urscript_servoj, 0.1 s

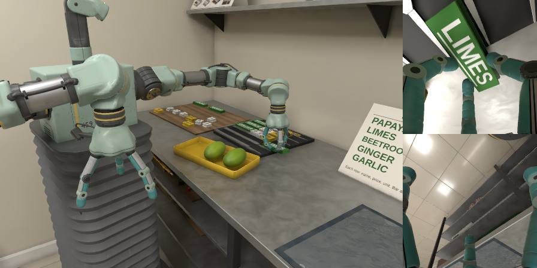R joints 100 31 -82 110 -120 122 129, 439 -110 188, 0 0 -100, 0 100 0, 142, tips 0 -82 147, 71 41 147, -71 41 147. L joints -37 88 31 88 -120 96 47, 358 629 40, 7 -1 -100, 18 98 1, 38, tips 0 33 146, 19 -14 144, -20 -15 144. Torso joints 343. Base. Camera 972 -342 523, -70 62 -36, 67 74 0
servoj([1.7387, 0.5366, -1.4350, 1.9226, -2.0964, 2.1377, 2.2457]) # right
rq_move(0) # right
set_thumb([0.000, -0.082, 0.147]) # right
set_index([0.071, 0.041, 0.147]) # right
set_middle([-0.071, 0.041, 0.147]) # right
servoj([-0.6381, 1.5415, 0.5403, 1.5283, -2.0886, 1.6738, 0.8219]) # left
rq_move(186) # left
set_thumb([0.000, 0.033, 0.146]) # left
set_index([0.019, -0.014, 0.144]) # left
set_middle([-0.020, -0.015, 0.144]) # left
set_torso([0.343])
set_base([0.000, 0.000, 0.0000])

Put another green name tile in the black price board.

servoj([1.7384, 0.5369, -1.4359, 1.9215, -2.0968, 2.1371, 2.2445]) # right
servoj([-0.6273, 1.4524, 0.6224, 1.5644, -2.2240, 1.8070, 0.7463]) # left
rq_move(213) # left
set_thumb([0.000, 0.022, 0.143]) # left
set_index([0.015, -0.008, 0.142]) # left
set_middle([-0.014, -0.008, 0.142]) # left
set_base([0.000, 0.000, 0.0001])
